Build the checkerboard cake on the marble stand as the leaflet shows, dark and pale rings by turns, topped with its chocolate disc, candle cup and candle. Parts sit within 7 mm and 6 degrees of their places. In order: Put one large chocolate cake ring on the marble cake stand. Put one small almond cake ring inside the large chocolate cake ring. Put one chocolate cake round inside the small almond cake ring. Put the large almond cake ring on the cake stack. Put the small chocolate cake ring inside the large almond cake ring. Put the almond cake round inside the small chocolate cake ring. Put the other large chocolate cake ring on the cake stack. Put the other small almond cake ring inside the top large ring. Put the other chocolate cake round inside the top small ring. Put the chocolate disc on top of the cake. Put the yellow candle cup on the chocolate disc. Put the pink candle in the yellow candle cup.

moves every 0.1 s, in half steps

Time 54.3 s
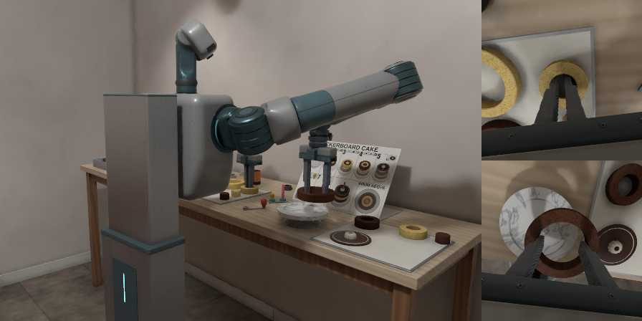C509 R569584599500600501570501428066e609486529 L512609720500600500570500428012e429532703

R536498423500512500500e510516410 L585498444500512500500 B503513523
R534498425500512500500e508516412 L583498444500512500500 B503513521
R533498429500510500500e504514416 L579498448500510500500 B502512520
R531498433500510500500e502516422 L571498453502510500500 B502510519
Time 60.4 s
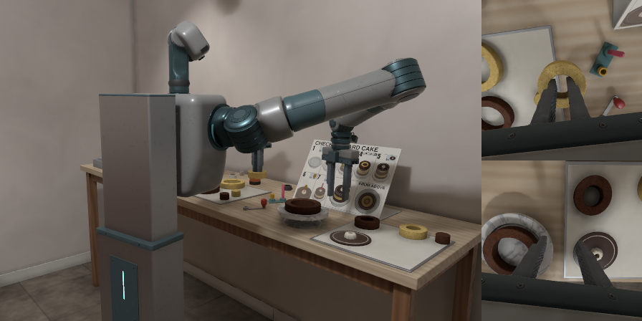C509 R590585594499600500557501418056e605485519 L522586699501600500569500428019e435521703

R623498435498516498500 L547468373
R623500435498518498500 L549482369
R623498435500518498500 L549488369
R623500435500518498500 L549494367
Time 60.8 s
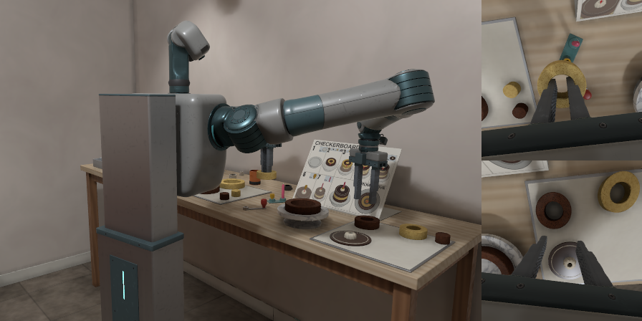C509 R611585584499600500548501412056e605493504 L531583678500600500569500428019e447519699

R623504435498516498500 L549496369
R623506435498516496500e497532470 L549498367
R623510435498516496500 L549498369
R623510437500516496500 L549498367
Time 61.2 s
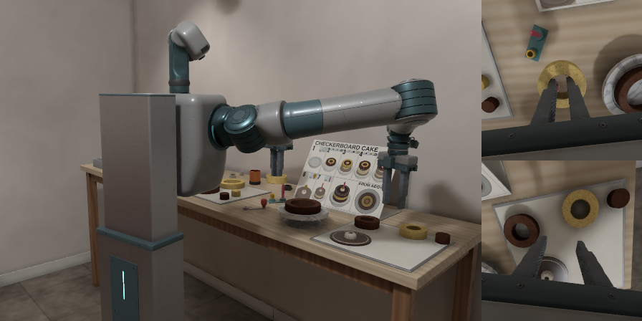C509 R632587574499600500540501408056e604498496 L540582656500600500569500428019e461519692

R623510435498516498500 L551496367
R623510435498518498500 L551496367500500500500
R623512437498518498500 L549496369
R613520442500516496500e513510530 L549498369
